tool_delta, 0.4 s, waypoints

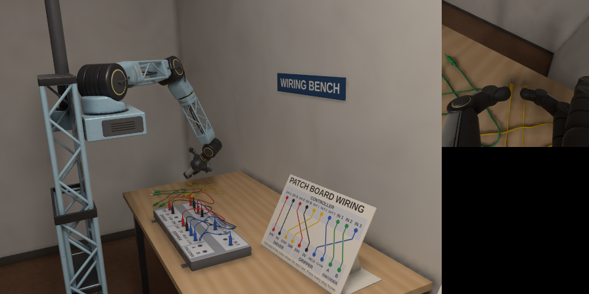R -202 696 2170, -47 69 55, 67 -12 74, 16, tips 0 -21 158, 30 122 159, 0 19 160, -30 124 157. Base. Camera 765, -1 24 97, 100 5 0

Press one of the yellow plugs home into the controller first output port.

R472496525498500501499t500499500i500503497m500501500r500501499 B500500500
